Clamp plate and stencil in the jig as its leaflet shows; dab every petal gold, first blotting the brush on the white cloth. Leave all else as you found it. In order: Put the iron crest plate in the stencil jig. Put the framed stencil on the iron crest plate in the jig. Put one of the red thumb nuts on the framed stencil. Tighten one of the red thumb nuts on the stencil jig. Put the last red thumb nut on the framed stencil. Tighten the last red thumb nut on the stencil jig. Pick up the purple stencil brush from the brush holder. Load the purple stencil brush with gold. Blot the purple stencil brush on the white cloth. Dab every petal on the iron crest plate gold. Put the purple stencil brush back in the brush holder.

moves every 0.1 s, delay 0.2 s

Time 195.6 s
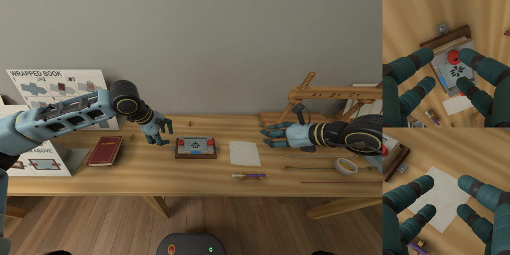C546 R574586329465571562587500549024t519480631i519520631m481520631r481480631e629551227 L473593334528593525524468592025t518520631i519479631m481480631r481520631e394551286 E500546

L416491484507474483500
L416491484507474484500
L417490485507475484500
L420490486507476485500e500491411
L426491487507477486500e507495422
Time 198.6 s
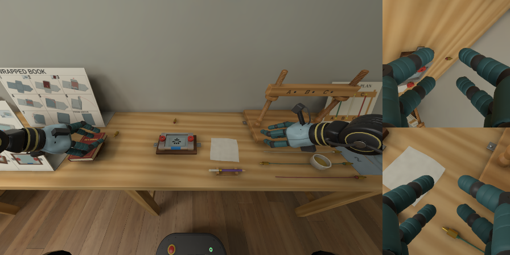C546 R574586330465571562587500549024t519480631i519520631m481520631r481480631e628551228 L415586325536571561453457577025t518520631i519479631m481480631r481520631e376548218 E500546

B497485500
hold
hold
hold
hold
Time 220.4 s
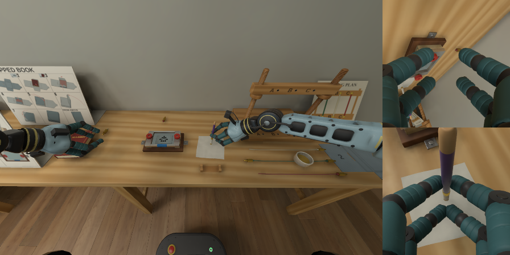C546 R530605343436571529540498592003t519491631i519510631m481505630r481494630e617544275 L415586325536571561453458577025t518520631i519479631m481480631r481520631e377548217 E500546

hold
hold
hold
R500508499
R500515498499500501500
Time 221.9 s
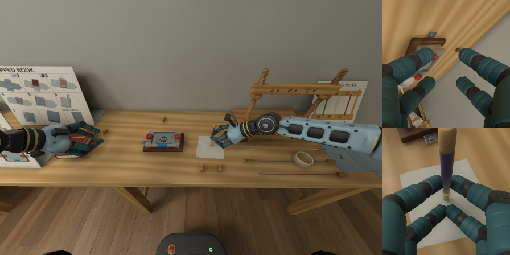C546 R530609343435571529540499592003t519491631i519510631m481505630r481494630e617545276 L415586325536571561453458577025t518520631i519479631m481480631r481520631e377548217 E500546

R500483499
hold
hold
hold
hold
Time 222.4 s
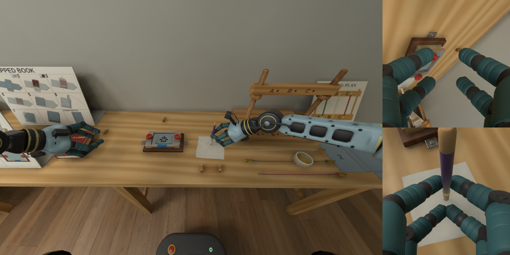C546 R530606343435571529540499592003t519491631i519510631m481505630r481494630e618545275 L415587325536571561453458577025t518520631i519479631m481480631r481520631e377548217 E500546

hold
R500490499
R498480499
R490464500500499500500
R477454501500498500500
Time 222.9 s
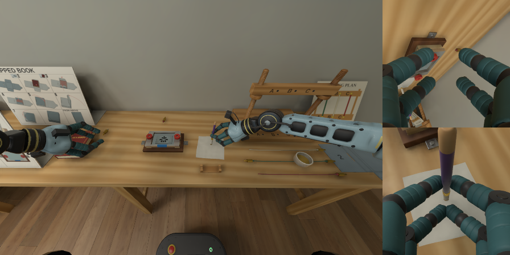C546 R530605343435571529540499592003t519491631i519510631m481505630r481494630e618544275 L415587325536571561453458577025t518520631i519479631m481480631r481520631e377548217 E500546

R457455504500496500500e476476524
R438463506500495500500
R424477508500494500500
R416487509500494500500
R413497508500494500500
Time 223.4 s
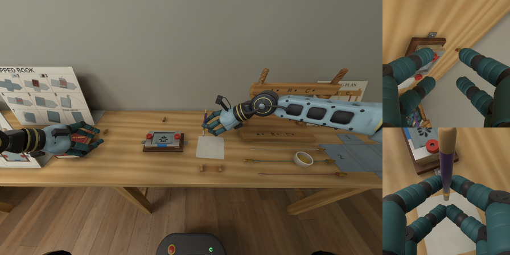C546 R517590345434571526536499593003t519491631i519510631m481505630r481494630e613538280 L415586325536571561453458577025t518520631i519479631m481480631r481520631e377548218 E500546

R413504508501494500500e430497542
R421515507501494501500e433504535
R433525505501495501500e439511528
R455531503e457516519
R475530501
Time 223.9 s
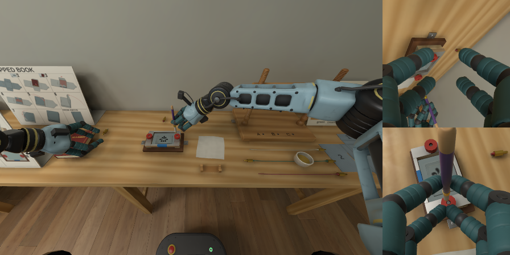C546 R486590348433572520528500596003t519490631i519510631m481505630r481494630e589534297 L416586325536571561453458577025t518520631i519479631m481480631r481520631e378548217 E500546

R490521500
R498512500
hold
hold
hold
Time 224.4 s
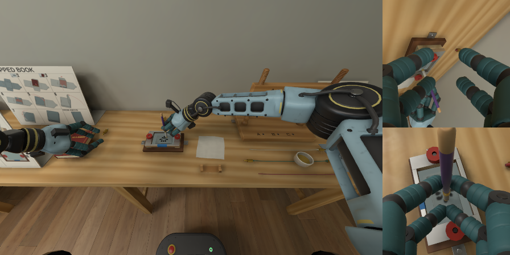C546 R477599349432571519526499597003t519490631i519510631m481505630r481494630e578538302 L416586325536571561453458577025t518520631i519479631m481480631r481520631e378548217 E500546

R501500499
hold
R501500498
R500502498
R500507498
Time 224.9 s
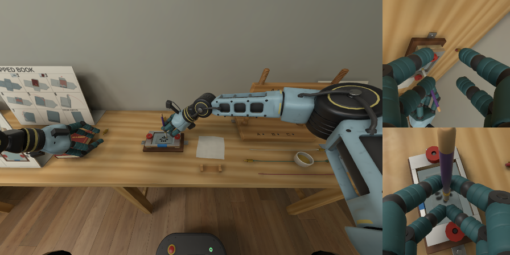C546 R477599349432571519526499596003t519490631i519510631m481505630r481494630e578539302 L416586325536571561453458577025t518520631i519479631m481480631r481520631e378548217 E500546

R500512498
R501511498
R501506499
R501494499
R501488499
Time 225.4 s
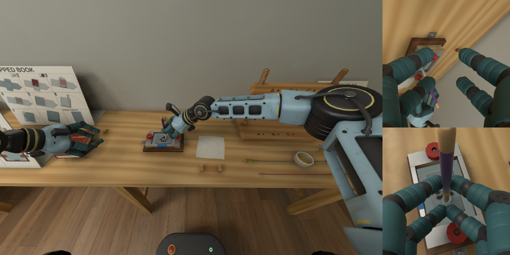C546 R476602349432571519526499596003t519491631i519510631m481505630r481494630e578540302 L416586325536571561453458577025t518520631i519479631m481480631r481520631e378548217 E500546

R501494499
R501505499
R501510498
R501507499
R501496499
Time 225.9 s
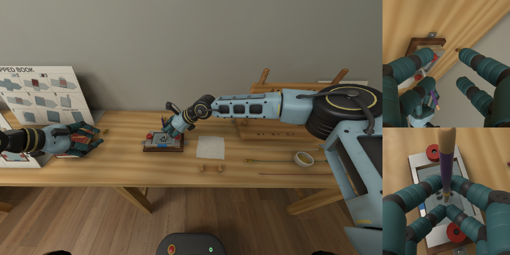C546 R477601349432571519526499596003t519490631i519510631m481505630r481494630e578539302 L416586325536571561453458577025t518520631i519479631m481480631r481520631e378548217 E500546

R501489499
R497489498
R494493497
R494503496
R496511497
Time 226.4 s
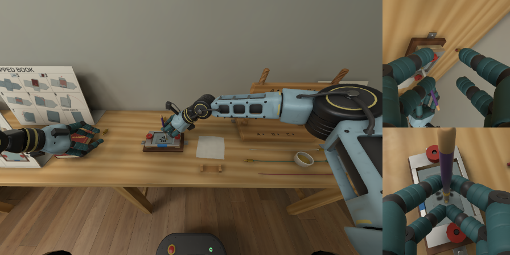C546 R476600349432571519526499596003t519490631i519510631m481505630r481494630e578539302 L416586325536571561453458577025t518520631i519479631m481480631r481520631e378548217 E500546

R499511498
R501506499
R501494499
R501488499
R500494499
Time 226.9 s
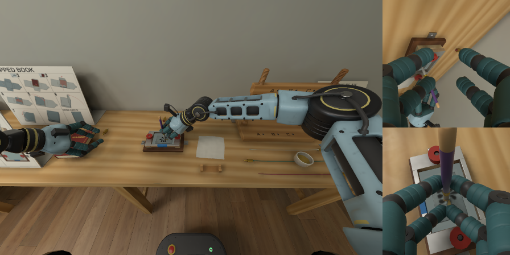C546 R475602348432571519526499596003t519490631i519510631m481505630r481494630e577540303 L416586325536571561453458577025t518520631i519479631m481480631r481520631e378548217 E500546

R501505499
R501510499
R501507499
R501496499
R501489498
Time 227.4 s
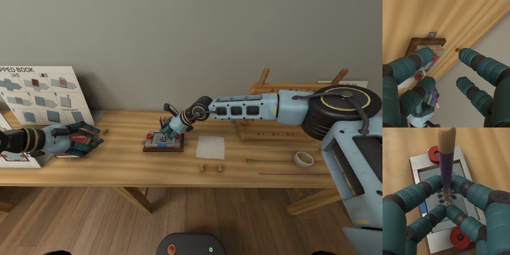C546 R475602348432571519526499596003t519490631i519510631m481505630r481494630e577540303 L416586325536571561453458577025t518520631i519479631m481480631r481520631e378548217 E500546

R502489495
R503493492e502491498
R504503492e501495499
R503511494
R502511497
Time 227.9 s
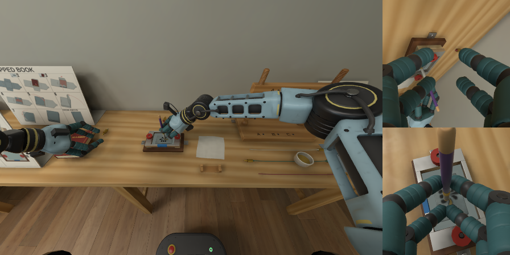C546 R475600347432571519526499596003t519490631i519510631m481505630r481494630e577539302 L416586325536571561453458577025t518520631i519479631m481480631r481520631e378548217 E500546

R501507498
R501494499
R501488499
R501494499
R501505499
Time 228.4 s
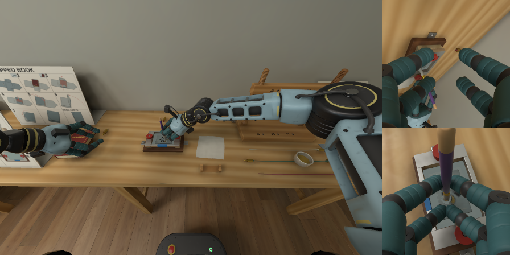C546 R475602346432571519526499596003t519490631i519510631m481505630r481494630e577538302 L416586325536571561453458577025t518520631i519479631m481480631r481520631e378548217 E500546

R501510499
R501507499
R501496499
R500489499
R496489500
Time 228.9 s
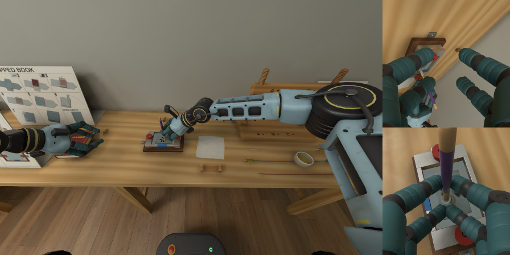C546 R475602346432571519526499596003t519490631i519510631m481505630r481494630e577539302 L416586325536571561453458577025t518520631i519479631m481480631r481520631e378548217 E500546

R493493500
R493503499
R495511499
R498512499
R500507499
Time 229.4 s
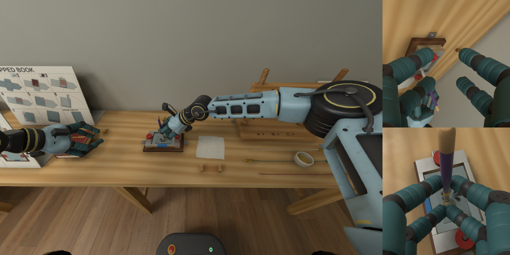C546 R473600346432571519526499596003t519490631i519510631m481505630r481494630e576538302 L416586325536571561453458577025t518520631i519479631m481480631r481520631e378548217 E500546

R501494499
R502488499
R501494500
R501505499
R501510499
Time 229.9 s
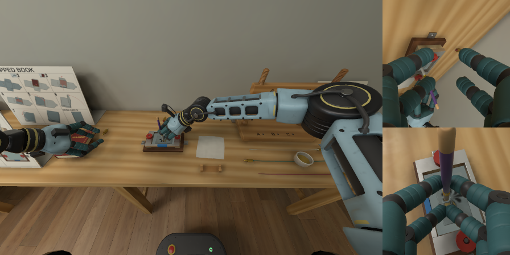C546 R473601346432571519526499596003t519490631i519510631m481505630r481494630e575539303 L416586325536571561453458577025t518520631i519479631m481480631r481520631e378548217 E500546

hold
R501496499
R500489499
R496488499
R493491498
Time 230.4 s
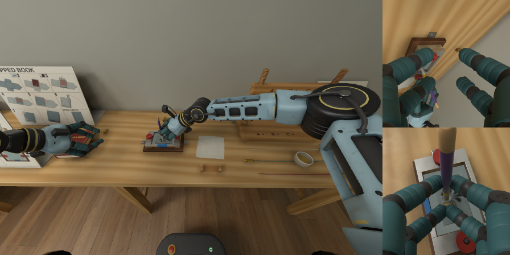C546 R473602347432571519526499596003t519490631i519510631m481505630r481494630e575539303 L416586325536571561453458577025t518520631i519479631m481480631r481520631e378548217 E500546

R493495497
hold
hold
hold
R501500499
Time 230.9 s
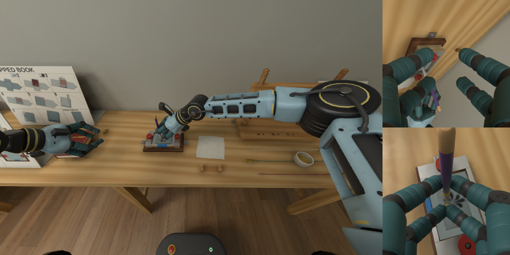C546 R471599346432571519526499596003t519490631i519510631m481505630r481494630e574538303 L416586325536571561453458577025t518520631i519479631m481480631r481520631e378548217 E500546

Re498498500
hold
hold
hold
hold
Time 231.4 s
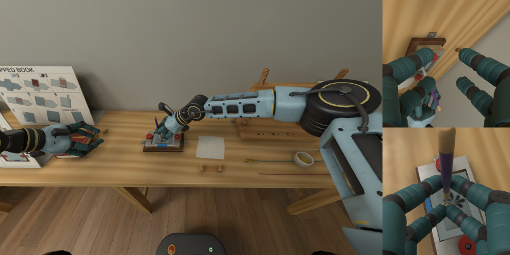C546 R471600346432571519526499596003t519490631i519510631m481505630r481494630e574537303 L416586325536571561453458577025t518520631i519479631m481480631r481520631e378548217 E500546

R501505499499500500500
R501510500
R501511500
R501506500
R501494499
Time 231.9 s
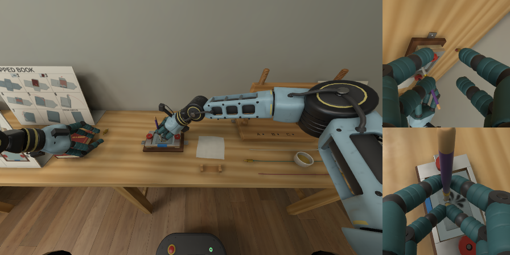C546 R471601346432571518526500596003t519490631i519510631m481505630r481494630e573538303 L416586325536571561453458577025t518520631i519479631m481480631r481520631e378548217 E500546

R501487498
R501493499
R501505499
R501510499
hold
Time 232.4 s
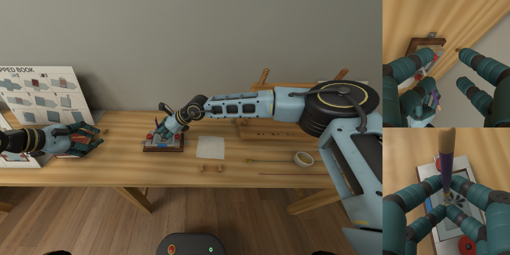C546 R471600346432571518526500596003t519490631i519510631m481505630r481494630e574538303 L416586325536571561453458577025t518520631i519479631m481480631r481520631e378548217 E500546

R501496499
R502489499
R502488503
R503493506
R503503506
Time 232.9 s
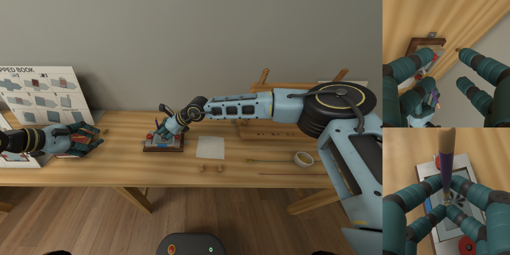C546 R471601346432571518526500596003t519490631i519510631m481505630r481494630e573539303 L416586325536571561453458577025t518520631i519479631m481480631r481520631e378548217 E500546

R503511503
R502511501500501501500
R501506499
R501494499
R501487499500500500500
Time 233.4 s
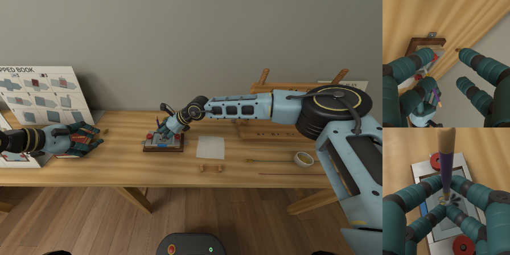C546 R471602348432571519527500596003t519490631i519510631m481505630r481494630e574540303 L416586325536571561453458577025t518520631i519479631m481480631r481520631e378548217 E500546

R501493499i501481490
R501505499
R501510499
R501508499
R501496499
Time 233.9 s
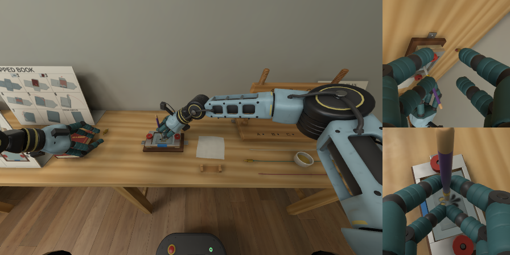C546 R471601348432571519527500596003t519490631i519510631m481505630r481494630e574540303 L416586325536571561453458577025t518520631i519479631m481480631r481520631e378548217 E500546

R501488499
R497488500e494492500
R494493501e491496501
R494504501
R496511500
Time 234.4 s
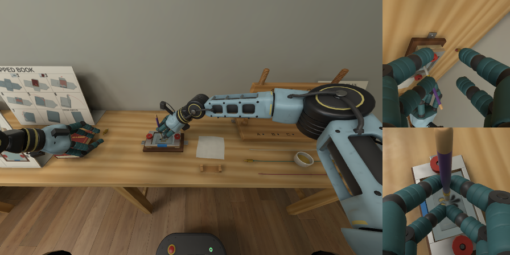C546 R471600348432571519527500596003t519490631i519510631m481505630r481494630e573539303 L416586325536571561453458577025t518520631i519479631m481480631r481520631e378548217 E500546

R499511499
R501506499
R501494499
R501487499
R501493499
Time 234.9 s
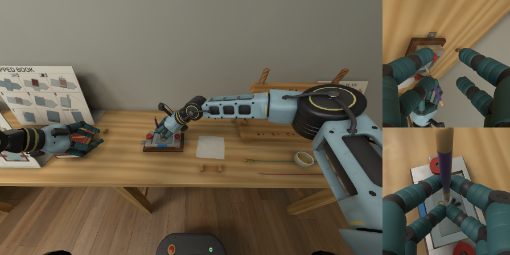C546 R469602349432571519527500596003t519490631i519510631m481505630r481494630e572540304 L416586325536571561453458577025t518520631i519479631m481480631r481520631e378548217 E500546

R501505499
R501510499
R501508499
R501496499
R502488499
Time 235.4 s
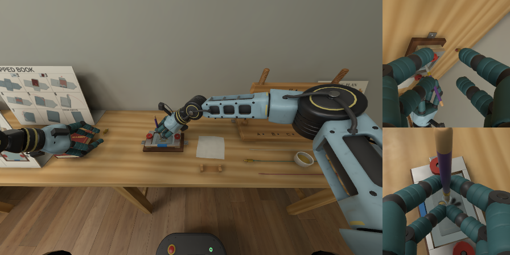C546 R469602349432571519527500596003t519490631i519510631m481505630r481494630e572540304 L416586325536571561453458577025t518520631i519479631m481480631r481520631e378548217 E500546

R504488504
R507493508
R507504508
R505512505
R503512501
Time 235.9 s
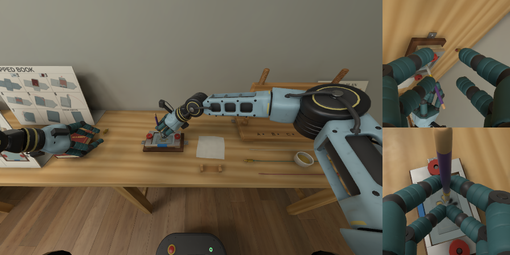C546 R471600351432571519527500596003t519490631i519510631m481505630r481494630e573541304 L416586325536571561453458577025t518520631i519479631m481480631r481520631e378548217 E500546

R502506500
R501494499
R501487499
R501494499
R501505499
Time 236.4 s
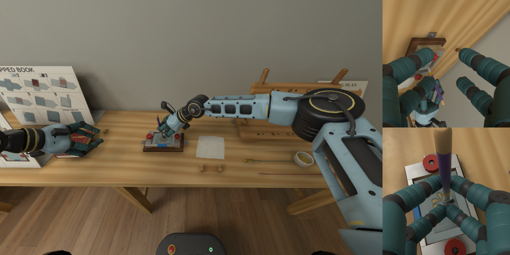C546 R471602351432571519527500596003t519490631i519510631m481505630r481494630e573542304 L416586325536571561453458577025t518520631i519479631m481480631r481520631e378548217 E500546

R501510499
R501507499
R501496499
R502489498
R504488497
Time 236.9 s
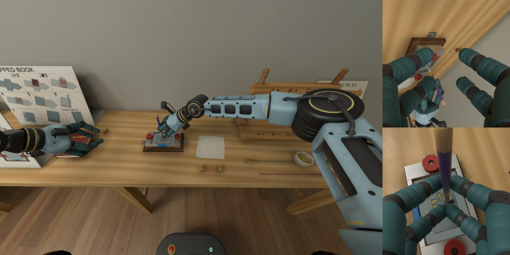C546 R471602351432571519527500596003t519490631i519510631m481505630r481494630e573543304 L416586325536571561453458577025t518520631i519479631m481480631r481520631e378548217 E500546

R507491495
R507495494
hold
hold
hold
